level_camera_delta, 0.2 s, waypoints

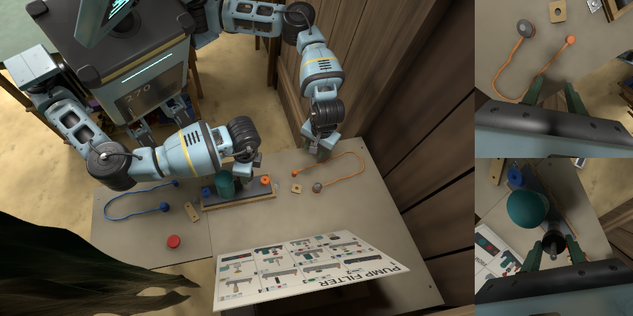R -14 742 354, 1 100 0, 19 0 98, 46. L 220 804 465, 2 100 1, -77 1 63, 44. Base. Camera 889, -5 87 48, 100 6 0

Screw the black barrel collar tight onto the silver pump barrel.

R500500500500496500490 L500500500 B500500500
